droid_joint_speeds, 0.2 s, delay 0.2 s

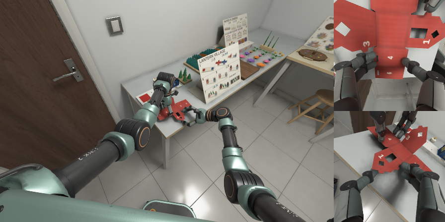R joints 26 -2 66 54 -73 -13, 624 -36 27, 30 80 -53, 92 -10 37, 51, tips 0 -34 146, 12 33 147, -12 33 146. L joints 51 -16 44 -10 -95 49, 640 82 42, 0 1 -100, -79 -61 0, 56, tips 0 37 142, 12 -36 143, -12 -36 143. Torso joints 700. Base. Camera 131 9 657, 64 8 -77, 13 -99 0

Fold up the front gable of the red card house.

[0.00, 0.00, 0.00, 0.03, -0.01, 0.00, 0.60, 0.000, 0.000, 0.000, 0.000, 0.000, 0.000, 0.000, 0.000, 0.000, -0.02, 0.01, -0.14, -0.01, 0.19, 0.03, 0.68, 0.000, 0.000, 0.000, 0.000, 0.000, 0.000, 0.000, 0.000, 0.000, 0.000, 0.000, 0.000, 0.00]
